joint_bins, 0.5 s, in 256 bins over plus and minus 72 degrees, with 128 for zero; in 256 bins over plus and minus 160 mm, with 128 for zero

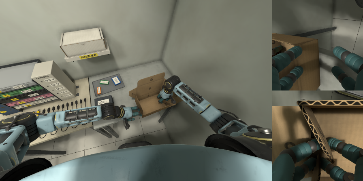R joints 17 36 -34 93 39 -86 -77, 437 -254 814, 2 1 -100, -27 96 0, 0, tips 21 5 125, 19 22 127, -19 7 128, -19 -9 128. L joints 45 39 -93 112 45 -36 0, 329 -30 854, 11 -62 -77, -14 76 -63, 47, tips 18 32 131, 19 -32 131, -19 -32 130, -19 32 131. Torso joints 794. Base. Head -7 57. Camera 118 -7 1481, 54 -6 -84, -12 -99 0

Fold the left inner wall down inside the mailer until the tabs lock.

128 128 128 128 128 128 128 0 128 128 128 128 128 128 128 128 128 128 128 128 123 125 133 119 128 149 127 108 128 128 128 128 128 128 128 128 128 128 128 128 128 128 128 128 128 128
